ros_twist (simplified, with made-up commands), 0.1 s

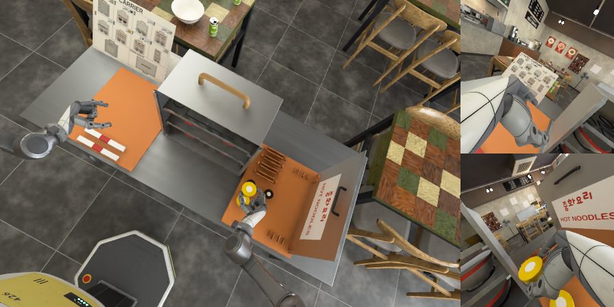R 640 -341 161, 71 53 -46, 63 -77 8, 33, tips 13 16 134, 16 82 135, 7 49 68, -11 47 60. L 606 259 277, 63 -63 -46, -71 -71 0, 40, tips 12 -12 134, 16 -90 136, 7 -47 80, -11 -43 71. Base. Camera 382 -204 1077, 37 1 -93, 44 -88 17

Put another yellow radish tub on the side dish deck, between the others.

right_twist: {linear: {x: 0.052, y: 0.190, z: 0.121}, angular: {x: -0.03, y: 0.06, z: -0.17}}
right_gripper: {position: 0.017}
right_thumb: {thumb_x: 0.000, thumb_y: 0.000, thumb_z: 0.000}
right_index: {index_x: 0.000, index_y: 0.000, index_z: 0.000}
right_middle: {middle_x: 0.000, middle_y: 0.000, middle_z: 0.000}
right_ring: {ring_x: 0.000, ring_y: 0.000, ring_z: 0.000}
left_twist: {linear: {x: 0.000, y: 0.000, z: 0.000}, angular: {x: 0.00, y: 0.00, z: 0.00}}
left_gripper: {position: 0.040}
left_thumb: {thumb_x: 0.000, thumb_y: 0.000, thumb_z: 0.000}
left_index: {index_x: 0.000, index_y: 0.000, index_z: 0.000}
left_middle: {middle_x: 0.000, middle_y: 0.000, middle_z: 0.000}
left_ring: {ring_x: 0.000, ring_y: 0.000, ring_z: 0.000}
cmd_vel: {linear: {x: 0.000, y: 0.000}, angular: {z: 0.00}}
